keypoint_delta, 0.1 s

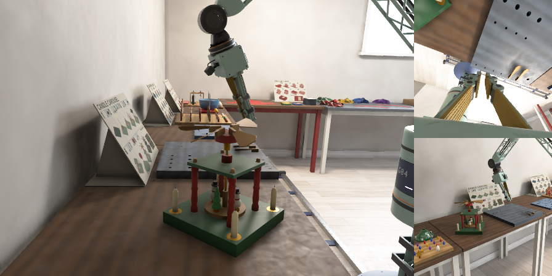R 149 161 1063, 41 90 15, -32 -1 95, 14. Camera 381, 1 22 97, 100 -3 0

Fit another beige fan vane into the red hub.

R514518552501500495505500496
